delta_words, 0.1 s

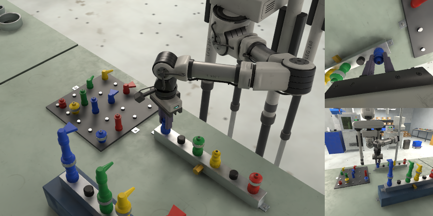R 12 892 907, 1 100 -1, -56 2 83, 24. Base. Camera 966, 0 67 74, 100 0 0

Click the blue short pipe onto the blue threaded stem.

R down 16 away 2 tipaway 1 close 24 B500500500
